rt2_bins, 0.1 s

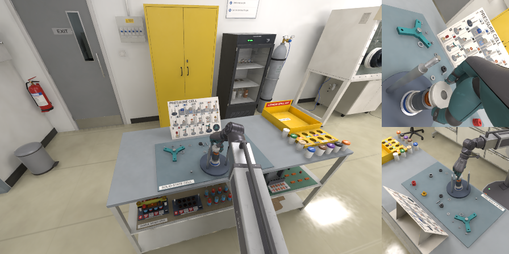R 704 62 157, 11 -13 -99, 78 63 1, 26, tips 14 13 122, 15 75 123, 7 33 70, -8 29 64, -17 31 57. Base. Camera 41 176 757, 82 4 -57, 5 -100 0

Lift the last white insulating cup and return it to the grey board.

0 127 128 132 128 128 128 226 128 128 128 128 128 128 128 128 128 128 128 128 128 128 128 128 128 128
